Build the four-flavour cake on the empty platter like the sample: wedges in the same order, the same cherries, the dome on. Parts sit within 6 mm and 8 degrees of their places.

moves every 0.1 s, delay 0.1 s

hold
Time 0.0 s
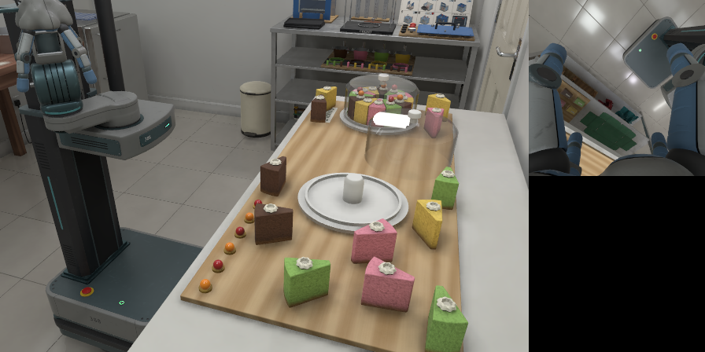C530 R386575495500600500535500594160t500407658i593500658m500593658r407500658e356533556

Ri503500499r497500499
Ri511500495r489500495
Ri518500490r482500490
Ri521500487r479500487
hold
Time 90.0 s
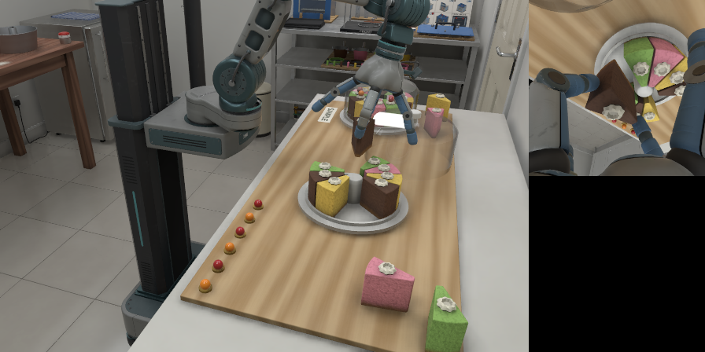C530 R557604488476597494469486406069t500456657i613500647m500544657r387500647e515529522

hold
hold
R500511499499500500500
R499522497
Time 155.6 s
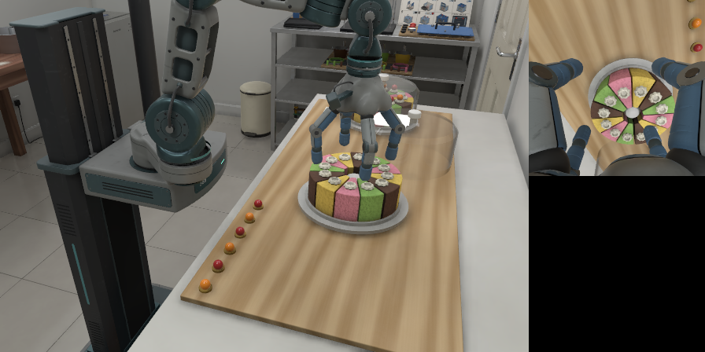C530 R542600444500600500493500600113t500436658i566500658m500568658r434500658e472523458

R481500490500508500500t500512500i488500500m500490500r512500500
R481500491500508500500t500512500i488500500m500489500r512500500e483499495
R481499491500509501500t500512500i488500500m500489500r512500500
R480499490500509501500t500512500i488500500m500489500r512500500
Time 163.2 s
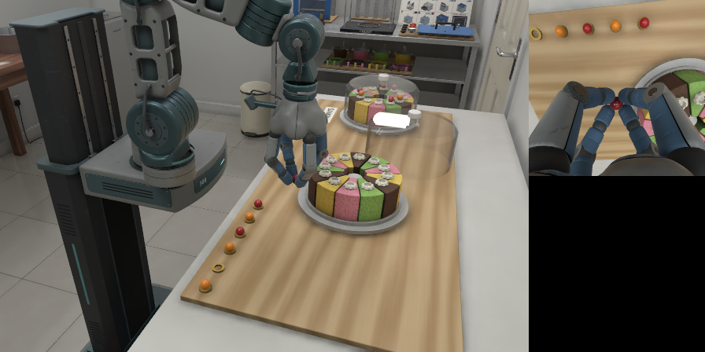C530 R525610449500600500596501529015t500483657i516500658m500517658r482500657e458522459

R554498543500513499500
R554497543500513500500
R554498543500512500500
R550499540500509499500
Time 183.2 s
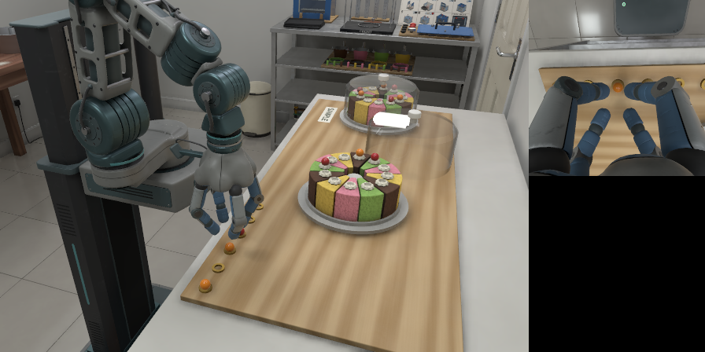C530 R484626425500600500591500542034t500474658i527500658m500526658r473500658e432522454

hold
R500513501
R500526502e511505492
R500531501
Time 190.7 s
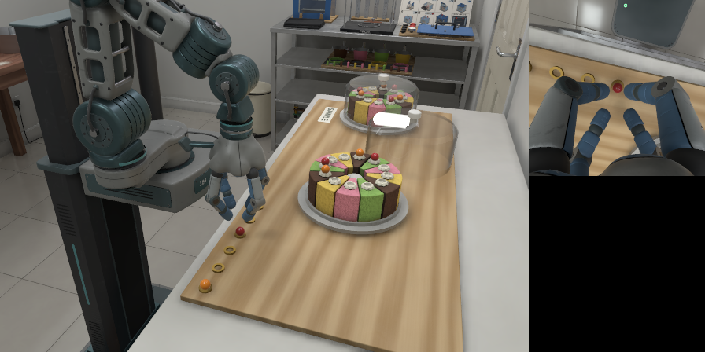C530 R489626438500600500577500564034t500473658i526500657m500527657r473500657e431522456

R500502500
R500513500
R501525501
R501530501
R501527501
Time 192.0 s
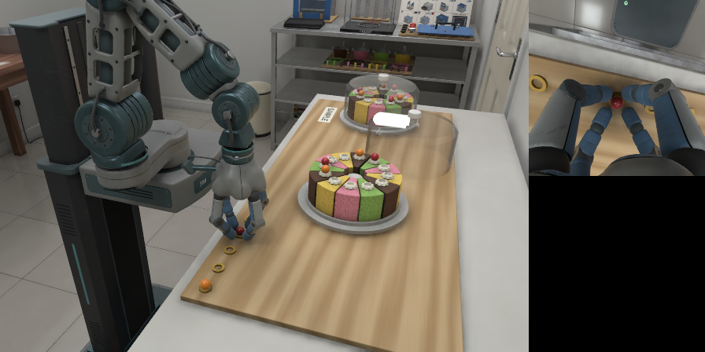C530 R489639438500600500577500564022t500480658i521500657m500521657r478500657e440523453

Rt500506500i495500500m500495500r505500500
Rt500501499i495500500m500495500r505500500
Rt500500499i499500500m500499500r505500500
Rt500504498i497500498m500497498r502500499
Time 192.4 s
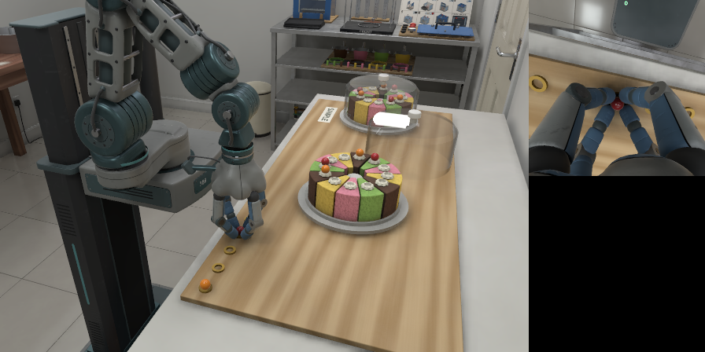C530 R489639438500600500577500564016t500483658i517500658m500518658r482500658e440523453

Rt500505499i496500498m500496498
Rr502500498
Rr503500498
hold
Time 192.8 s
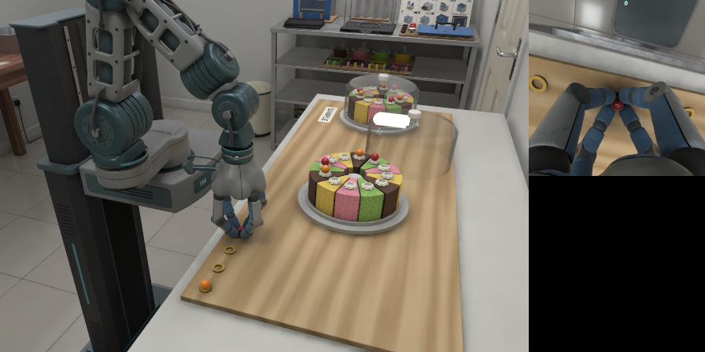C530 R489639438500600500577500564015t500484658i517500658m500518658r483500657e440523453

hold
R501488500
R504474501
R511459503500498500500
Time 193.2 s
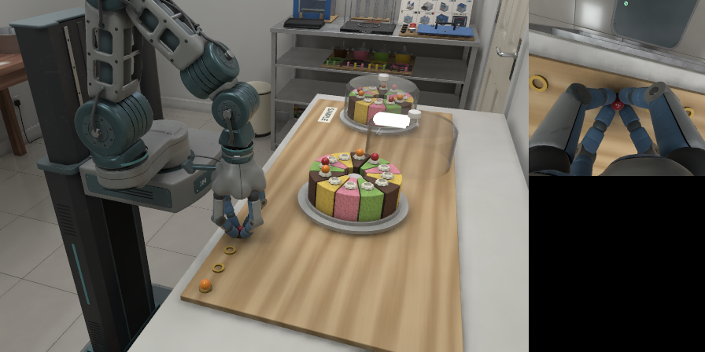C530 R490634438500600500577500564014t500485658i517500658m500518658r483500657e437522454

R522452505500496500500
R538453507500494500500
R552460510500493500500
R564471513500492501500
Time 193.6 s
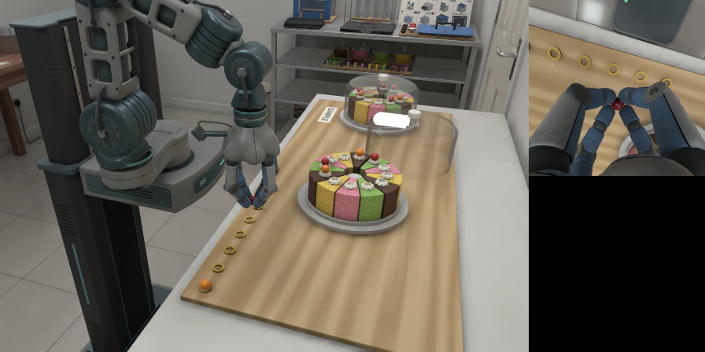C530 R504615441501600500572500570014t500485658i517500658m500518658r483500657e438522455

R569480514500491501500
R572489515500491500500e563509497
R572495515500491499500e564513499
R568498514500493499500e562516501
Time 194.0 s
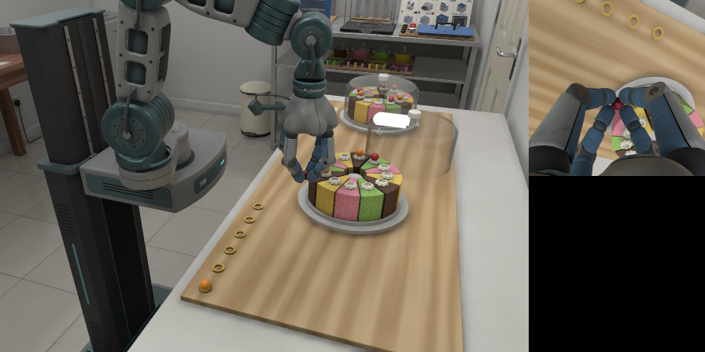C530 R529609447499600500564501577014t500485658i517500658m500518658r483500657e463525453

R563498513500494499500
R550501510
R535504507500498499500
R518504504
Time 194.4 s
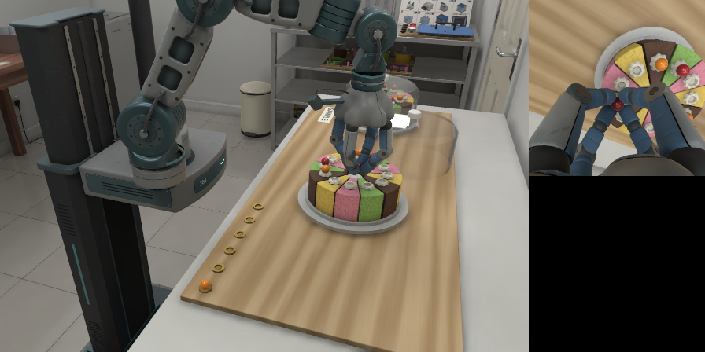C530 R553609452499600500558500581014t500485658i517500658m500518658r483500657e483531455

hold
R501500500
hold
hold
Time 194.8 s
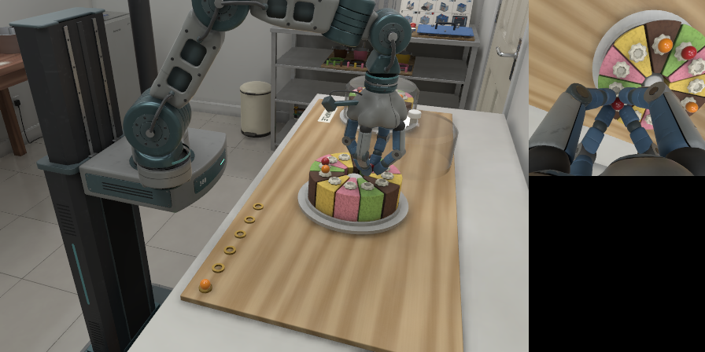C530 R555610452500600500558500582014t500485658i517500658m500518658r483500657e484531455

R499508499
R498515499
R499518499
R499515499r502501500
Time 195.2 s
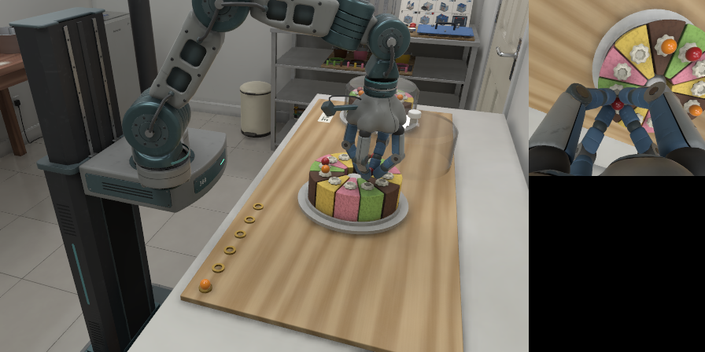C530 R555614452500600500558500582014t500485658i517500658m500518658r483500657e485532455

R499509500
R499503500t500502499r501500499
Rt500501499i499500499m500499499r501500499
Rt500499500i501500500m500501500r499500499
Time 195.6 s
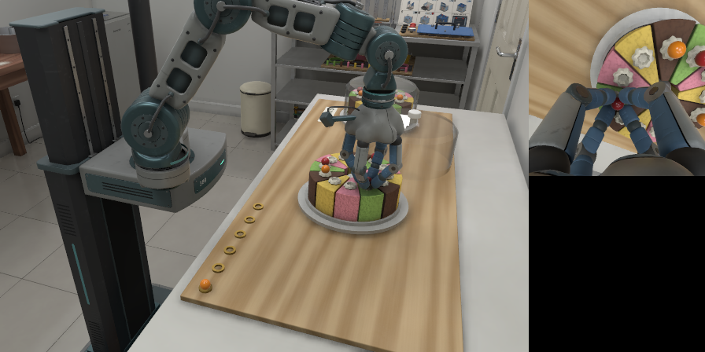C530 R554617452500600500558500582015t500484658i517500658m500518658r483500657e485532455

Rt500497500i504500500m500503500r497500500
Rt500495500i505500500m500505500r495500500
Rt500493500i505500500m500505500r495500501
Rt500496500i502500500m500502500r498500501
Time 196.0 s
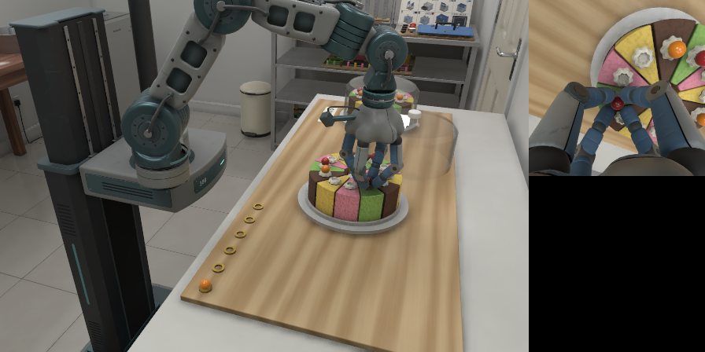C530 R554617452500600500558500582022t500481658i521500658m500522658r479500657e485532455

hold
Rm500499500
hold
hold
R498489498t500496500i504500500m500504500r495500500
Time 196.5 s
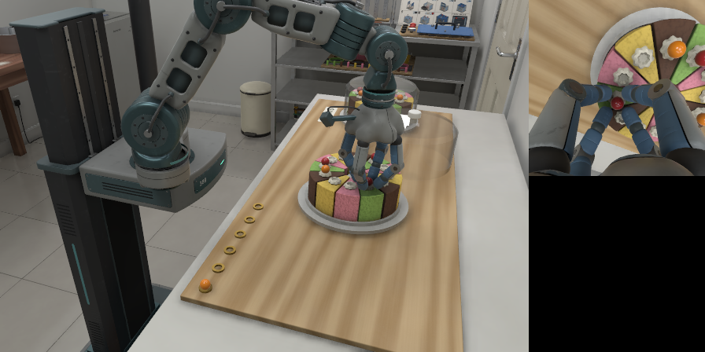C530 R554617452500600500558500582026t500477658i522500658m500523658r478500658e485532455

R494480496
R483480489t500497499r496500499
R471487481
R458493472
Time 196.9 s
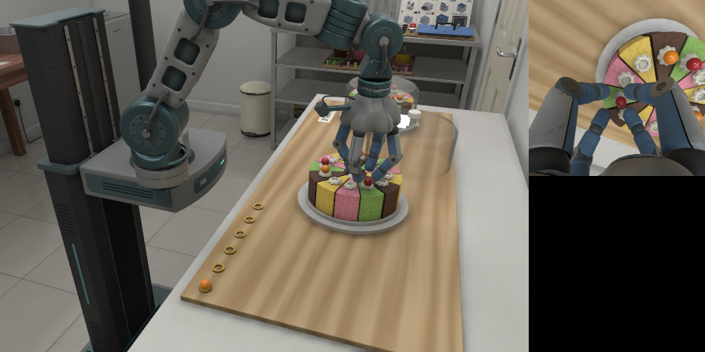C530 R548610447501600500558500582033t500474657i526500658m500527658r474500657e477529453

R448498466
R443500463
R441500461
R441500461
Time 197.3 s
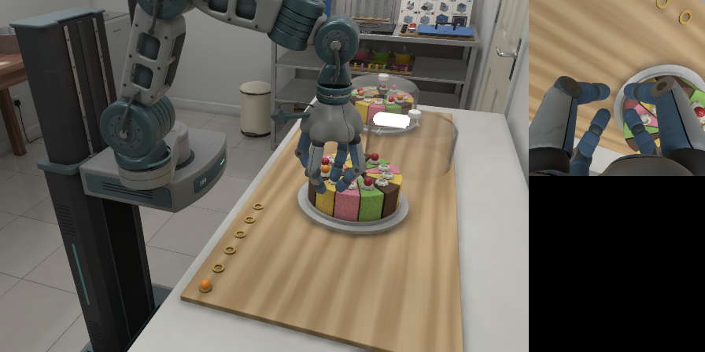C530 R522610430501600500558499582034t500474657i526500658m500527658r474500657e458525450

R440501461
R441503462
R441506462
R442510462
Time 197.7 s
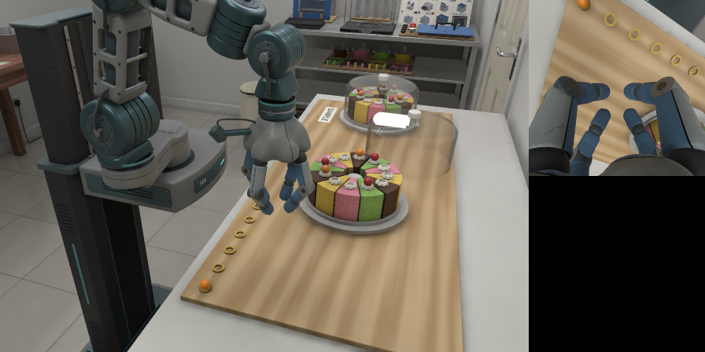C530 R501611416501600500558499582034t500474657i526500658m500527658r474500657e441523450

R443514462e474502497
R449521466e480504494
R457527472
R472529482
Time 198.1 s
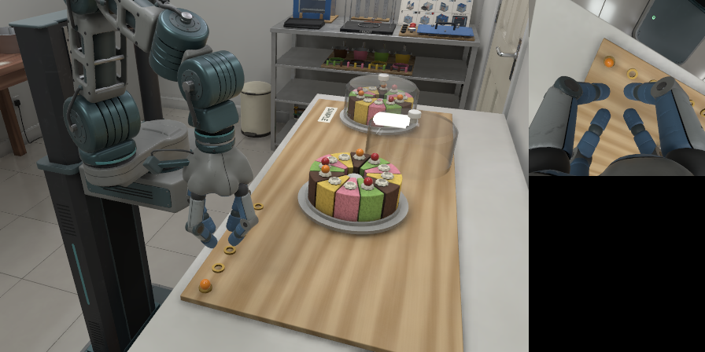C530 R478621401501600501558499582034t500474657i526500658m500527658r474500657e432524447

R486526490
R495516496
hold
hold
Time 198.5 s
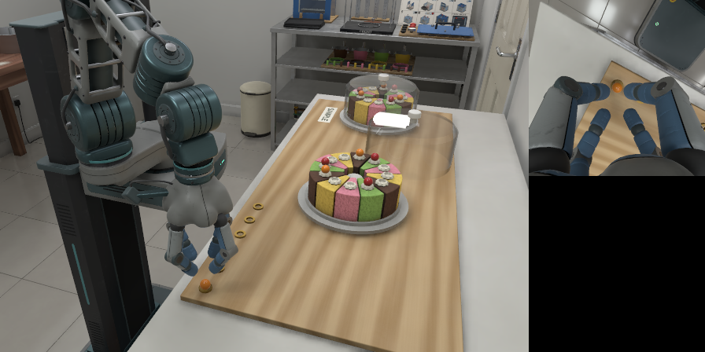C530 R476627399500600500558499582034t500474657i526500658m500527658r474500657e433525445

hold
hold
R500513501
R500525501
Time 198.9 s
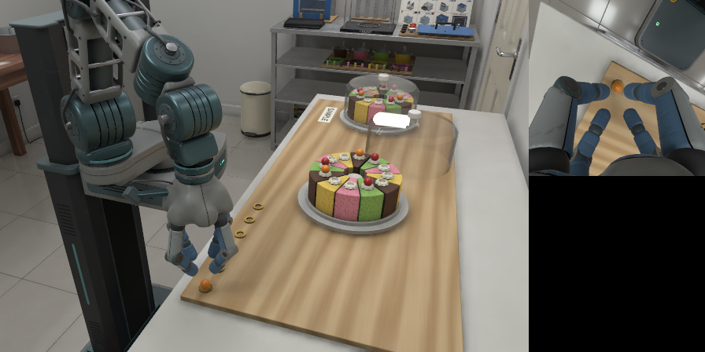C530 R476630399500600500558500582034t500474657i526500658m500527658r474500657e434525444

R500531501
R500527500
R499516500
hold
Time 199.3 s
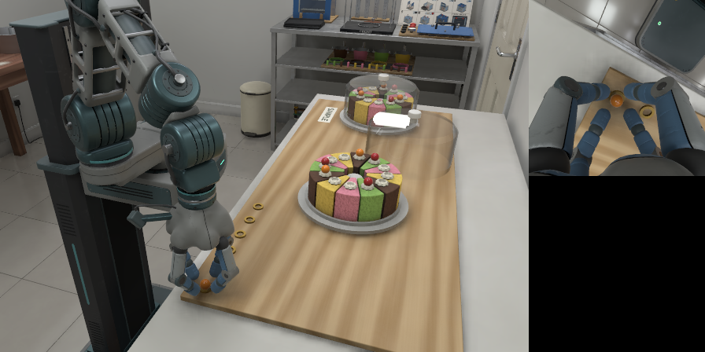C530 R476639399500600500558500582034t500474657i526500658m500527658r474500657e438528440

R500500500
Rt500504500i494500499m500494499r504500500
hold
Rt500504501i495500500m500494500
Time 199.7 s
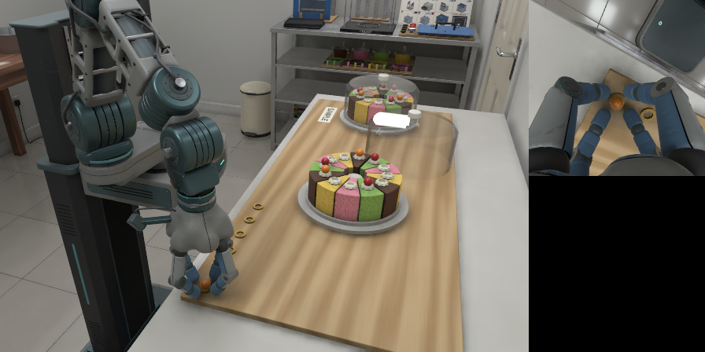C530 R476639399500600500558500582026t500477657i522500657m500522657r477500657e438528440

Rt500504500i496500500m500495500r504500500
Rt500505500i496500500m500495500r504500500
Rt500506500i495500500m500495500r504500500
Rt500505500i496500500m500495500r504500500
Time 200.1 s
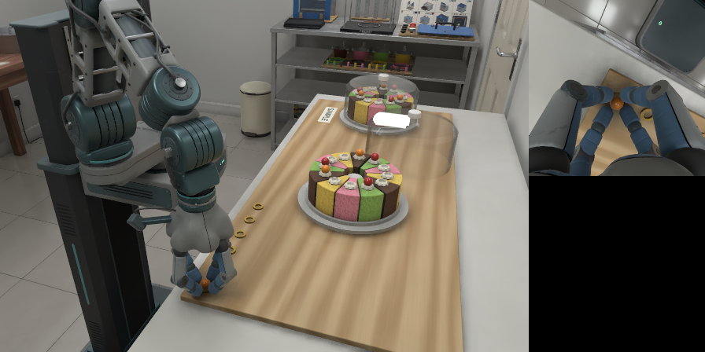C530 R476639399500600500558500582016t500483658i517500657m500518658r481500657e438528440

Rt500505500i496500500m500500499r504500500
Rt500500499i501500500m500500499r504500500
Rt500502499i498500499m500496499r501500500
Rt500503498i496500498m500493498r502500498
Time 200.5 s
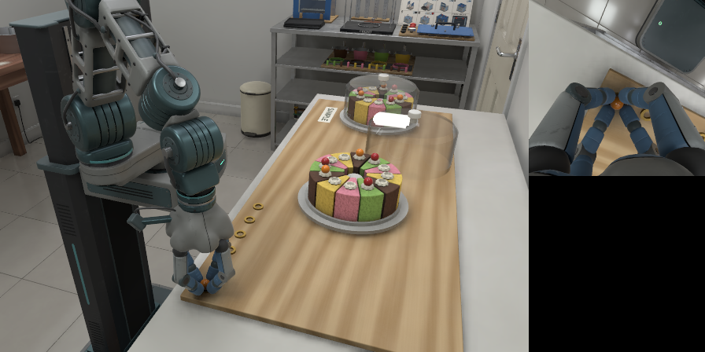C530 R476639399500600500558500582016t500483658i517500658m500518658r482500658e438528440

Rm500494498
Rm500495498
hold
hold
R501489501
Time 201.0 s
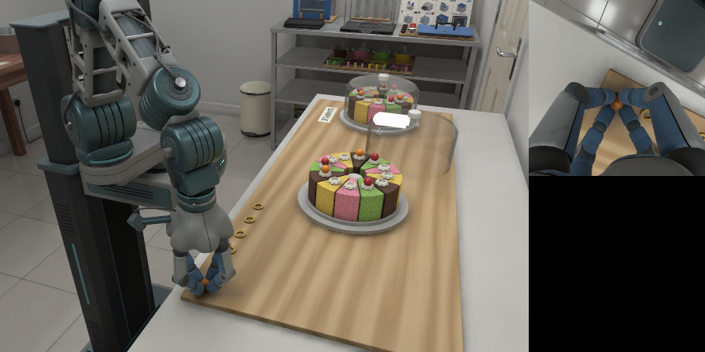C530 R476639399500600500558500582014t500484658i516500657m500517658r483500657e438528440

R504477502
R511465506499499500500
R519459512500498500500
R532459521500497501500
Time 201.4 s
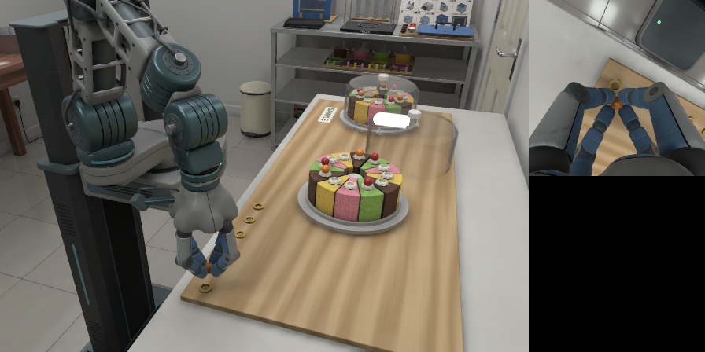C530 R481624403501600499556500583014t500484658i516500657m500517658r483500657e435525446

R543464527500496501500
R551472532501495500500
R555479535501495500500
R556484536501494500500
